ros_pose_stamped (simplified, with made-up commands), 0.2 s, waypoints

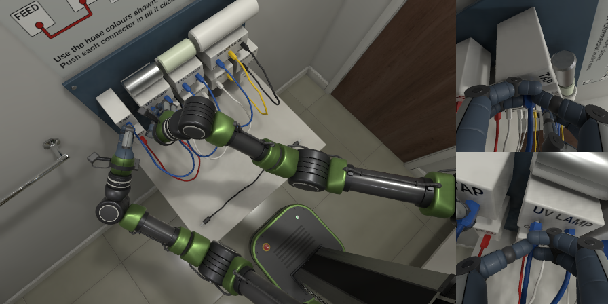R 784 200 320, 76 -7 -64, 20 -92 33, 0, tips 0 -8 130, 12 3 130, -12 7 130. L 806 279 324, 76 -64 -12, -20 -40 89, 0, tips 0 7 126, 12 2 125, -12 -16 131. Base. Camera 417 254 991, 20 -20 -96, -65 -76 2
right_pose: {position: {x: 0.7841, y: 0.1999, z: 0.3202}, orientation: {x: 0.892, y: 0.164, z: 0.407, w: 0.112}}
right_gripper: {position: 0.0000}
right_thumb: {thumb_x: 0.0000, thumb_y: -0.0082, thumb_z: 0.1301}
right_index: {index_x: 0.0115, index_y: 0.0028, index_z: 0.1296}
right_middle: {middle_x: -0.0115, middle_y: 0.0072, middle_z: 0.1303}
left_pose: {position: {x: 0.8059, y: 0.2794, z: 0.3242}, orientation: {x: 0.732, y: 0.154, z: 0.406, w: 0.525}}
left_gripper: {position: 0.0000}
left_thumb: {thumb_x: 0.0000, thumb_y: 0.0072, thumb_z: 0.1264}
left_index: {index_x: 0.0115, index_y: 0.0021, index_z: 0.1254}
left_middle: {middle_x: -0.0115, middle_y: -0.0158, middle_z: 0.1306}
base: {forward: 0.0000, left: 0.0000, turn_left: 0.000}

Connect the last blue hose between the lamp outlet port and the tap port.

right_pose: {position: {x: 0.8000, y: 0.1969, z: 0.3182}, orientation: {x: 0.891, y: 0.162, z: 0.408, w: 0.114}}
right_thumb: {thumb_x: 0.0000, thumb_y: -0.0001, thumb_z: 0.1259}
right_index: {index_x: 0.0115, index_y: 0.0005, index_z: 0.1282}
right_middle: {middle_x: -0.0115, middle_y: 0.0022, middle_z: 0.1285}
left_pose: {position: {x: 0.8116, y: 0.2799, z: 0.3222}, orientation: {x: 0.732, y: 0.153, z: 0.406, w: 0.526}}
left_thumb: {thumb_x: 0.0000, thumb_y: -0.0082, thumb_z: 0.1148}
left_index: {index_x: 0.0115, index_y: 0.0063, index_z: 0.1229}
left_middle: {middle_x: -0.0115, middle_y: 0.0028, middle_z: 0.1216}
base: {forward: -0.0004, left: -0.0001, turn_left: 0.000}
